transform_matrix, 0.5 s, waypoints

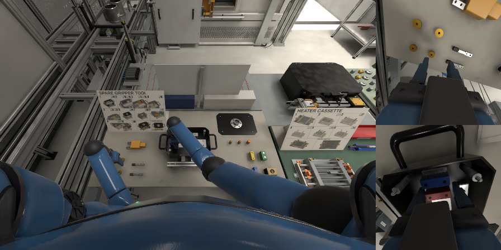R 501 72 55, 0 0 -100, 100 0 0, 68. L 338 399 111, 0 0 -100, 17 -98 0, 48. Base. Head 0 58. Camera 101 0 906, 53 0 -85, 0 -100 0
right matrix: -0.002 1.000 -0.004 0.501 1.000 0.002 -0.003 0.072 -0.003 -0.004 -1.000 0.055; gripper: 0.068
left matrix: 0.985 0.175 -0.004 0.338 0.175 -0.985 0.001 0.399 -0.003 -0.002 -1.000 0.111; gripper: 0.048
base: 0.000 0.000 0.000
head: -0.002 1.012

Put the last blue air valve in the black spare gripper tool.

right matrix: -0.002 1.000 0.000 0.500 1.000 0.002 -0.002 0.071 -0.002 0.000 -1.000 0.067
left matrix: 0.985 0.175 -0.002 0.337 0.175 -0.985 0.002 0.399 -0.002 -0.002 -1.000 0.112
head: 0.000 1.013
